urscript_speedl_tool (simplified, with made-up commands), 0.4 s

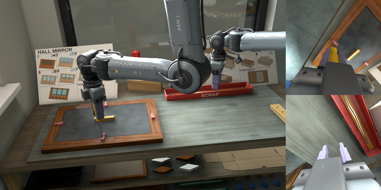R 307 539 1086, 0 100 0, 40 0 92, 40. L -200 511 835, 0 100 1, -50 -1 87, 27. Base. Camera 671, -3 47 88, 100 6 0

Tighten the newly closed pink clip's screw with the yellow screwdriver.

right: speedl(in_tool([0.000, 0.000, 0.000, 0.00, 0.00, 0.00]), a=5)
right: rq_move(148)
left: speedl(in_tool([0.001, -0.005, 0.015, 0.01, -0.02, 0.50]), a=5)
left: rq_move(255)
set_base([0.000, 0.000, 0.000])
